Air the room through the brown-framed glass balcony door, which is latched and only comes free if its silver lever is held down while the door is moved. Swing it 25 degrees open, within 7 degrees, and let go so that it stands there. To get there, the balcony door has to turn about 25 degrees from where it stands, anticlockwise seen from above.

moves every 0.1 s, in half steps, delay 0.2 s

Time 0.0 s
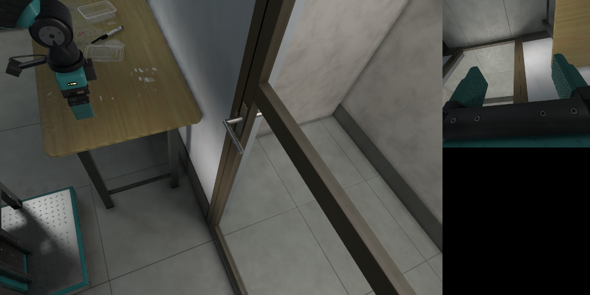C555 R433632368500600500461500592094e374535347

hold
R519504496503506498500
R551510492511516496496
R578516488519526494500
R588518485522530490500
R592518485524532489500
R590518488524530489495
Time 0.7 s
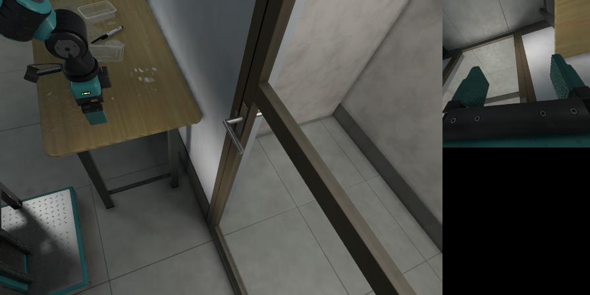C555 R444635366504600509473492596090e380537346

R588518489525532488500
R586518490525532488500
R584518490525532491500
R581518493525532491496
R578518492525532488500
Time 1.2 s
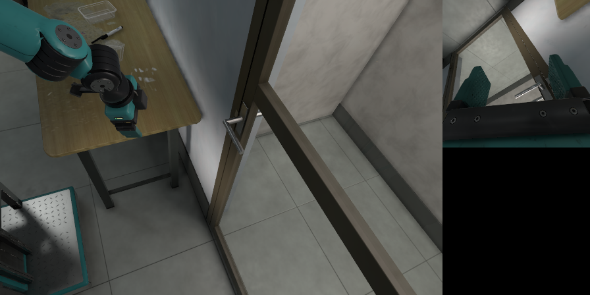C555 R467639363518595527498473596085e395545341

R575516494525532488497
R571516496524532489500
R570516497524532489500
R568516498524532489500
R564514499524532489496
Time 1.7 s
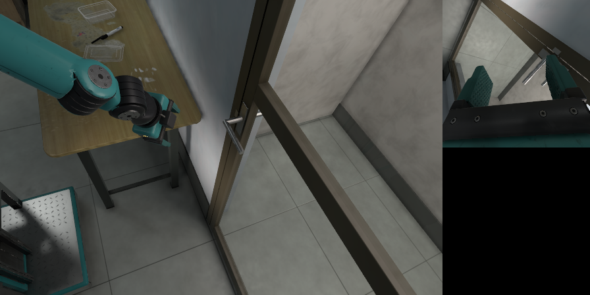C555 R486644362535585539521453585078e407554337

R560514501525532488500
R559516499525532488497
R556516501524532489500
R552514503524532489500
R549512505524532489500
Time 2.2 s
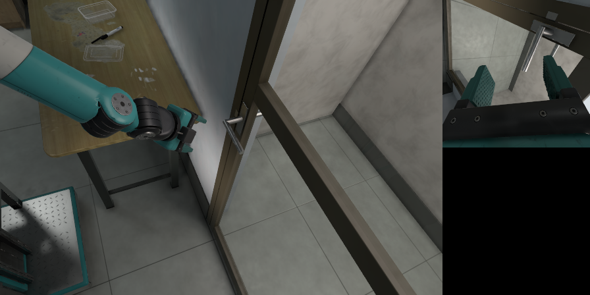C555 R502648361554573543538434565071e415563334

R546514504524532489496
R542514506524532489500
R539514508525532491500
R534512508522528490500
R527512508518524492500
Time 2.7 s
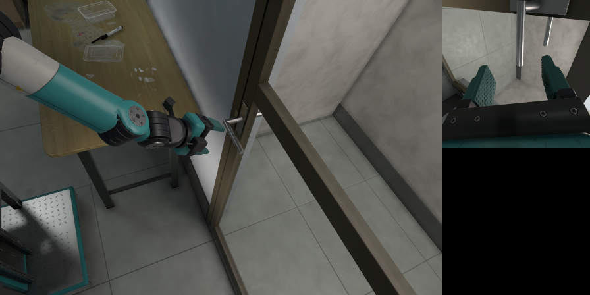C555 R514652362571558539546419537067e421571336

R516508505512518493500
R506504503505508497497
R500500500502502499497
hold
hold
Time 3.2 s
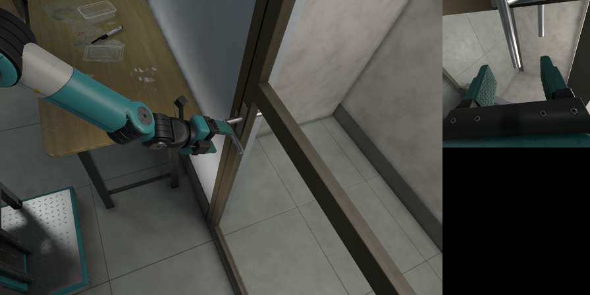C555 R519654363580550534546413520064e424575339

hold
R526518510
R550538520
R564550528
R560544526
R549534521
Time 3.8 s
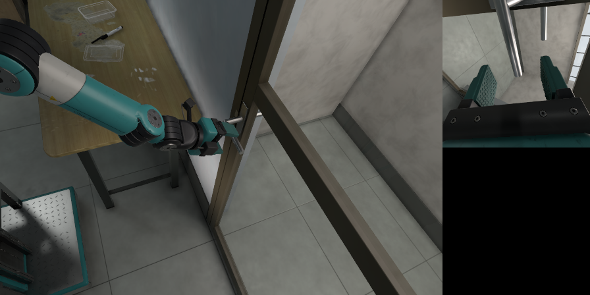C555 R524657365580550534546413520064e427581340

R533522514
R516508507
hold
hold
R500498500500500500460
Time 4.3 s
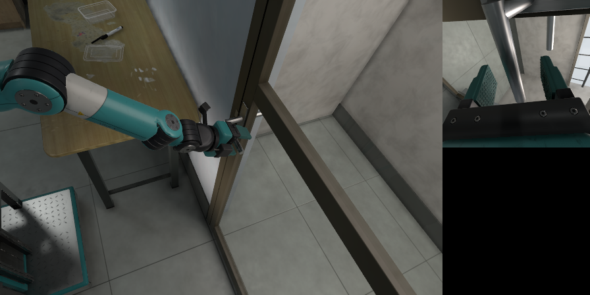C555 R535665370580550534546413520064e432595343

R500498500500500500460
R500498500500500500460
R500500500500500500460
hold
hold
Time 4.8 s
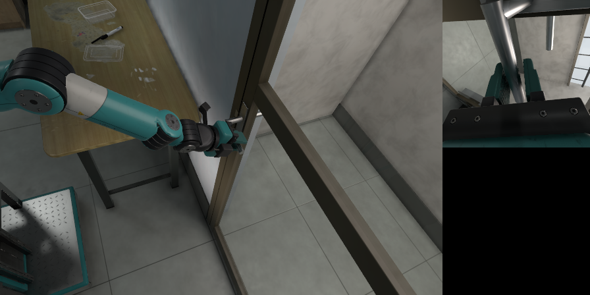C555 R535665370579550534546414520016e432595343

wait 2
R501506502512500505500
R500514504524500510500
R499520507535500513500
R499522510538500515500
R497522511538500515500
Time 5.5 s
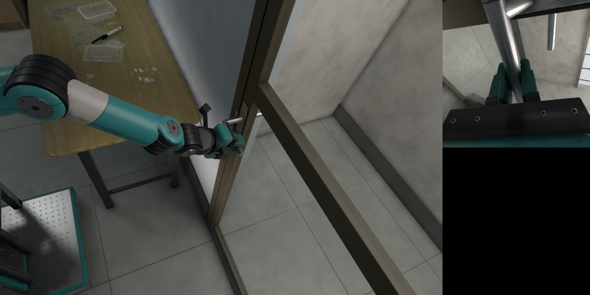C555 R535667370577550539550414511016e433598342

R496522514540500514500
R495522516540500514500
R495520516541500516500
R495518516536500514500
R493514516530500513500
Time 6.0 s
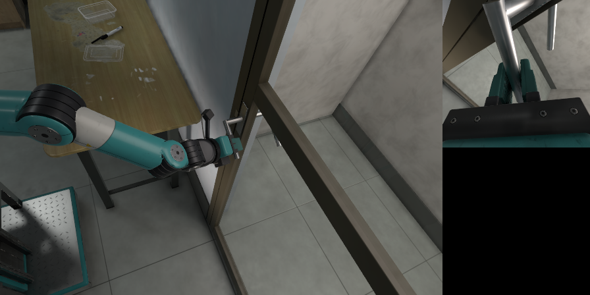C555 R534673373571545555562423483016e435609336

R487508510523500508500
R478504501515498506500
R458500487508494502500
R441500476504490503500
R425498464498486501500
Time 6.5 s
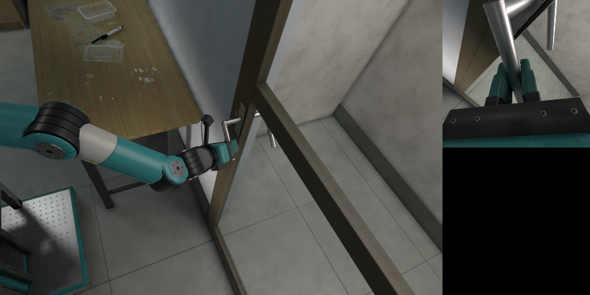C555 R530676374567538564568433470016e436617333

R420496456495486498500
R419492449488486495500
R422488443482486492500
R424486439475486489500
R425484437474486487500
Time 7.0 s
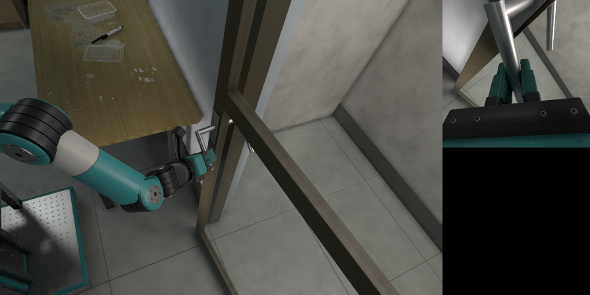C555 R514676364561539569568430480016e433605323

R431482438475486484500
R435482438474488482500
R437482437474488482500
R436482435477488483500
R434482432477486483500
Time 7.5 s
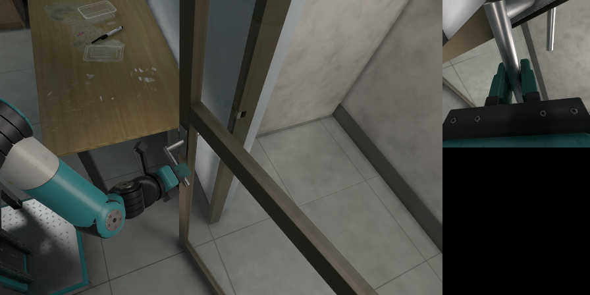C555 R494671345558546567556418509016e426590311

R435482429478486481500
R440484435482488485500
R451488445487490489500
R467492461491494492500
R478494478494498494500
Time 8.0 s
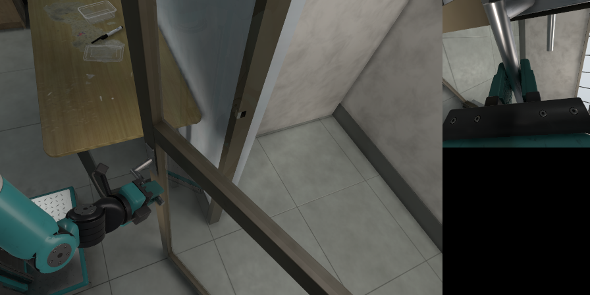C555 R479666327557550566539414531016e416581298

R490496490495500496500
R496496497
hold
R498500501500502500500
hold
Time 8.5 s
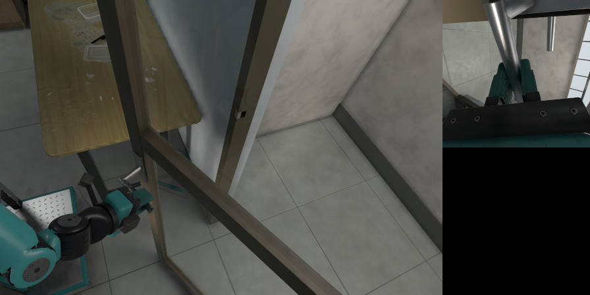C555 R475665323557550565534413537016e412579294

hold
R497500499500502500540
R497500499500502500540
R497500499500502500540
R500500500500502500522
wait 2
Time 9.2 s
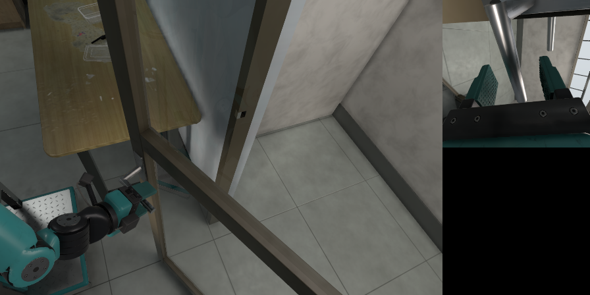C555 R474665323557550565534413537065e412578294

R496498497
R483486482
R465470462
R450456443
R444450437
R449456442
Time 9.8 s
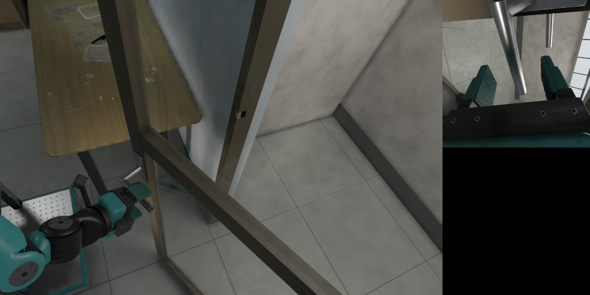C555 R471662319558550565534413536065e408576292

R461466455
R477480476
hold
hold
hold
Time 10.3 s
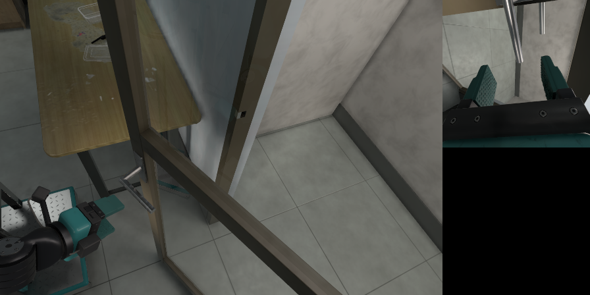C555 R460653307558550565534413536065e397568286

hold
hold
hold
hold
hold
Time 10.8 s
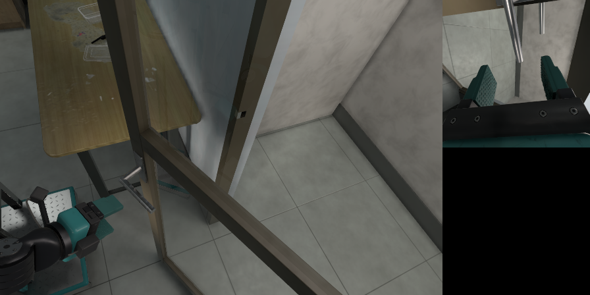C555 R460653306558550565534413536065e397568286

hold
hold
hold
hold
hold
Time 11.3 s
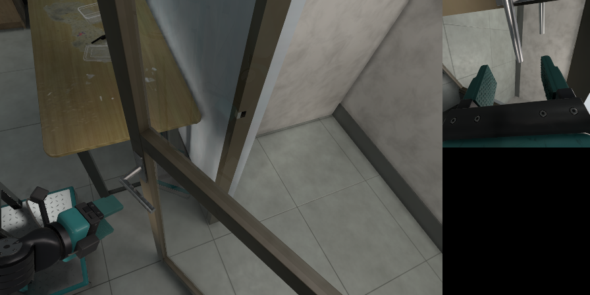C555 R460653306558550565534413536065e397568286

done
